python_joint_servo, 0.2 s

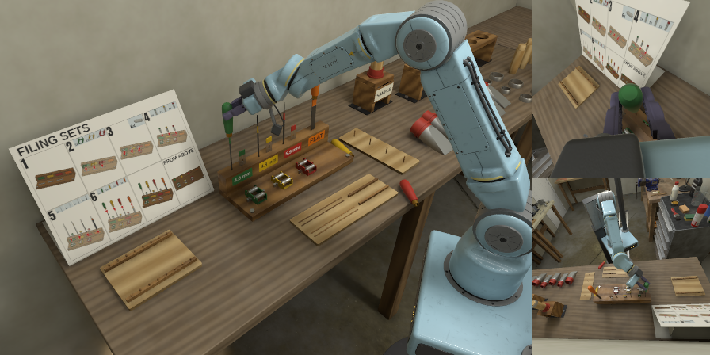R joints 9 30 -6 98 82 41 -123, 713 -46 263, 78 37 -50, 42 -91 0, 25. Torso joints 477. Camera 260 765 819, 31 -71 -63, -92 -39 -1
arm.servo_j([0.151, 0.517, -0.112, 1.702, 1.436, 0.714, -2.150])
arm.gripper.move(0.025)
torso.move(0.477)

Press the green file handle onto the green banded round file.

arm.servo_j([0.154, 0.522, -0.110, 1.704, 1.444, 0.714, -2.162])
arm.gripper.move(0.000)
